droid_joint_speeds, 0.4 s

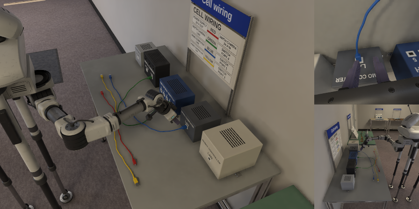R joints 79 97 -90 99 89 -58 14, 813 -240 98, 53 6 -85, -13 99 -1, 30. Torso joints 616. Base. Camera 376 -1055 999, 29 70 -66, 92 -38 0

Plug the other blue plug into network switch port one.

[0.00, 0.02, 0.04, 0.49, 0.04, 0.03, -0.06, 0.73, 0.002, 0.000, 0.000, 0.000]
